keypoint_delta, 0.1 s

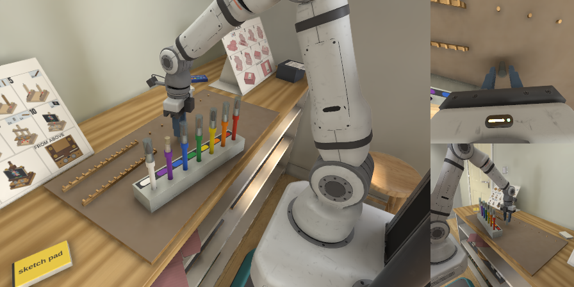R -92 442 668, 0 100 0, 30 0 95, 29. Base. Camera 502, 3 59 81, 100 -5 0

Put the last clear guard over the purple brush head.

R500503500504501512496500488 B500500500
